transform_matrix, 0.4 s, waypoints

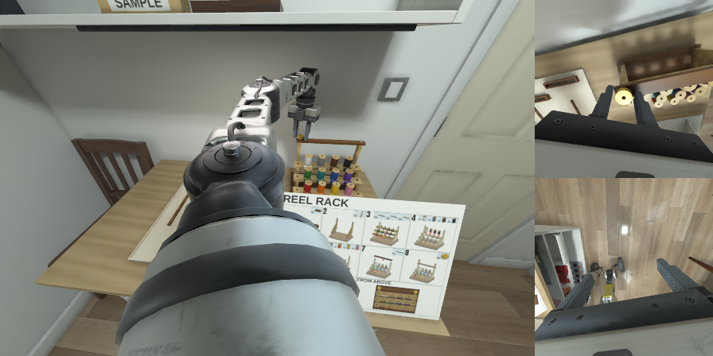R 386 -315 264, 0 0 -100, 0 -100 0, 110. L 308 730 238, 0 0 -100, 75 -66 0, 36. Base. Head 80 39. Camera 55 84 564, 13 77 -63, 98 -17 0
right matrix: 1.000 -0.001 0.000 0.386 -0.001 -1.000 0.000 -0.315 0.000 0.000 -1.000 0.264; gripper: 0.110
left matrix: 0.663 0.748 0.002 0.308 0.748 -0.663 0.005 0.730 0.005 -0.001 -1.000 0.238; gripper: 0.036
base: 0.000 0.000 0.000
head: 1.397 0.681

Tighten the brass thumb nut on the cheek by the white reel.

left matrix: -0.122 0.993 -0.001 0.308 0.993 0.122 0.006 0.730 0.006 0.000 -1.000 0.238
head: 1.395 0.681
